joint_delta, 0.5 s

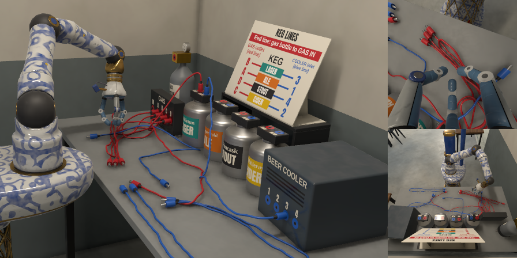R joints -77 52 -51 86 24 79 -59, 391 285 863, -15 -38 -91, 10 91 -40, 22, tips 0 -19 147, 16 10 146, -17 9 147. Torso joints 466. Base. Camera -202 -1406 1478, 46 83 -33, 88 -46 6

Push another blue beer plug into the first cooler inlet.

R484526381495652508904501t500500500i500500500m500500500 T501
